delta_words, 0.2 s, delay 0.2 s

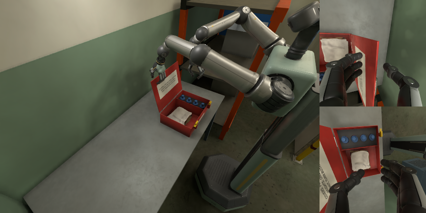R 267 594 969, 17 98 -12, 79 -21 -57, 38, tips 0 -29 145, 23 27 146, 0 27 147, -23 27 146. L -32 617 960, -21 96 16, -77 -27 58, 50, tips 0 35 145, 23 -33 146, 0 -33 146, -23 -33 146. Base. Camera 1016, -1 69 73, 100 1 0

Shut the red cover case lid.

R right 0 close 1t500500500i500500500m500499500r500500500 L right 2 down 10 near 2 tipaway 0 open 1t500500500i500500500m500500500r500500500 B500500500
